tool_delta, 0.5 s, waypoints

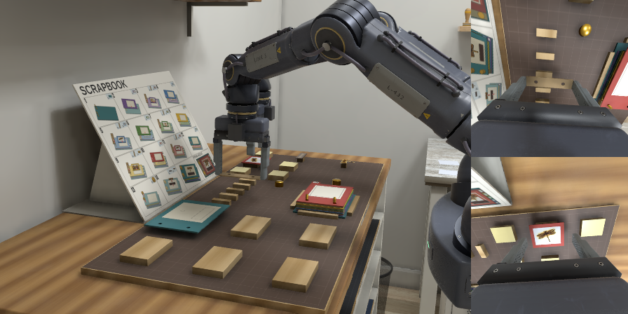R 61 310 1485, 0 100 0, 33 0 94, 92. L 16 307 1203, 0 100 1, 94 0 -33, 95. Base. Camera 374, 0 22 97, 100 -1 0

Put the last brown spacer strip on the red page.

R500500500500500500500 L452648483500500500490 B500500500
